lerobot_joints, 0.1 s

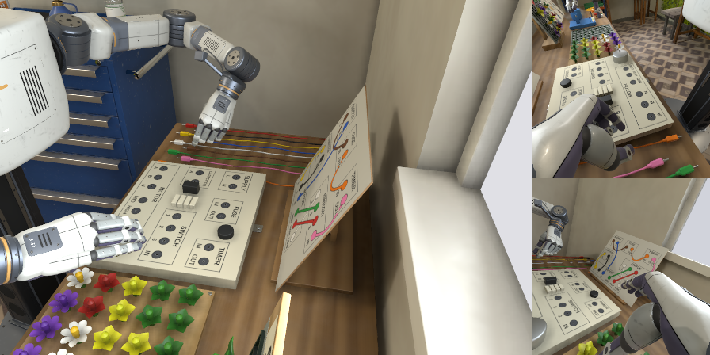R joints 15 65 -7 120 108 -52 -15, 463 -207 188, 4 56 -82, 67 60 44, 96, tips 15 -12 123, 21 106 124, 4 106 125, -13 107 122, -28 104 102. L joints 69 71 -74 107 123 -81 -37, 380 264 107, -48 -3 -87, -21 97 8, 13, tips 15 -27 125, 15 -66 125, 6 -44 75, -10 -40 66, -21 -39 60. Torso joints 615. Base. Camera 850 -546 661, -26 76 -60, 94 34 2
{"right_j1.pos": 14.8, "right_j2.pos": 64.5, "right_j3.pos": -7.2, "right_j4.pos": 119.7, "right_j5.pos": 108.2, "right_j6.pos": -51.5, "right_j7.pos": -14.8, "right_grip.pos": 100, "right_thumb_x.pos": 14.9, "right_thumb_y.pos": -12.1, "right_thumb_z.pos": 123.1, "right_index_x.pos": 21.1, "right_index_y.pos": 105.7, "right_index_z.pos": 124.2, "right_middle_x.pos": 4.0, "right_middle_y.pos": 106.4, "right_middle_z.pos": 125.3, "right_ring_x.pos": -12.5, "right_ring_y.pos": 106.7, "right_ring_z.pos": 121.6, "right_little_x.pos": -28.1, "right_little_y.pos": 104.4, "right_little_z.pos": 102.2, "left_j1.pos": 69.0, "left_j2.pos": 71.1, "left_j3.pos": -74.4, "left_j4.pos": 106.7, "left_j5.pos": 123.4, "left_j6.pos": -80.7, "left_j7.pos": -36.6, "left_grip.pos": 14, "left_thumb_x.pos": 14.8, "left_thumb_y.pos": -26.6, "left_thumb_z.pos": 124.6, "left_index_x.pos": 15.2, "left_index_y.pos": -66.3, "left_index_z.pos": 125.1, "left_middle_x.pos": 6.5, "left_middle_y.pos": -43.8, "left_middle_z.pos": 74.7, "left_ring_x.pos": -9.9, "left_ring_y.pos": -40.4, "left_ring_z.pos": 66.5, "left_little_x.pos": -21.0, "left_little_y.pos": -38.6, "left_little_z.pos": 59.6, "t1.pos": 615.5, "forward.pos": 0.0, "left.pos": 0.0, "turn_left.pos": 0.0}

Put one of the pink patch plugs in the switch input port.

{"right_j1.pos": 14.9, "right_j2.pos": 64.5, "right_j3.pos": -7.3, "right_j4.pos": 119.6, "right_j5.pos": 108.2, "right_j6.pos": -51.6, "right_j7.pos": -14.8, "right_grip.pos": 100, "right_thumb_x.pos": 14.9, "right_thumb_y.pos": -12.0, "right_thumb_z.pos": 123.1, "right_index_x.pos": 21.1, "right_index_y.pos": 105.6, "right_index_z.pos": 124.2, "right_middle_x.pos": 3.9, "right_middle_y.pos": 106.3, "right_middle_z.pos": 125.3, "right_ring_x.pos": -12.6, "right_ring_y.pos": 106.7, "right_ring_z.pos": 121.6, "right_little_x.pos": -28.1, "right_little_y.pos": 104.4, "right_little_z.pos": 102.2, "left_j1.pos": 63.7, "left_j2.pos": 73.6, "left_j3.pos": -76.5, "left_j4.pos": 104.0, "left_j5.pos": 127.1, "left_j6.pos": -79.4, "left_j7.pos": -47.5, "left_grip.pos": 14, "left_thumb_x.pos": 14.8, "left_thumb_y.pos": -26.4, "left_thumb_z.pos": 124.0, "left_index_x.pos": 14.9, "left_index_y.pos": -67.0, "left_index_z.pos": 125.0, "left_middle_x.pos": 6.4, "left_middle_y.pos": -44.0, "left_middle_z.pos": 73.8, "left_ring_x.pos": -10.0, "left_ring_y.pos": -40.3, "left_ring_z.pos": 65.9, "left_little_x.pos": -21.1, "left_little_y.pos": -39.1, "left_little_z.pos": 59.0, "t1.pos": 615.2, "forward.pos": 0.0, "left.pos": 0.0, "turn_left.pos": 0.0}
